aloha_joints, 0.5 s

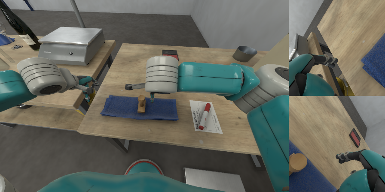R joints 89 22 -84 120 -129 99 -87, 331 5 127, 1 0 -100, 100 -1 1, 63, tips 10 -7 81, 15 69 82, 5 69 83, -6 26 44, -14 25 39. L joints 66 83 -64 132 57 -68 56, 320 227 111, 0 0 -100, -100 -4 0, 63, tips 10 8 81, 15 -69 82, 4 -70 83, -6 -27 44, -14 -26 39. Torso joints 390. Camera 110 11 392, 60 7 -80, 11 -99 0
[1.152, 1.455, -1.109, 2.311, 0.987, -1.194, 0.974, 1.00, 0.010, 0.008, 0.081, 0.015, -0.069, 0.082, 0.004, -0.070, 0.083, -0.006, -0.027, 0.044, -0.014, -0.026, 0.039, 1.560, 0.387, -1.466, 2.090, -2.259, 1.726, -1.525, 1.00, 0.010, -0.007, 0.081, 0.015, 0.069, 0.082, 0.005, 0.069, 0.083, -0.006, 0.026, 0.044, -0.014, 0.025, 0.039, 0.390]

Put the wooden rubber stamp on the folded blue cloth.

[1.151, 1.458, -1.109, 2.308, 0.989, -1.188, 0.970, 1.00, 0.010, 0.008, 0.081, 0.015, -0.070, 0.082, 0.004, -0.070, 0.083, -0.006, -0.027, 0.044, -0.014, -0.026, 0.039, 1.604, 0.934, -1.341, 2.358, -2.092, 1.612, -1.768, 1.00, 0.010, -0.008, 0.081, 0.015, 0.069, 0.082, 0.005, 0.070, 0.083, -0.006, 0.026, 0.044, -0.014, 0.025, 0.039, 0.390]
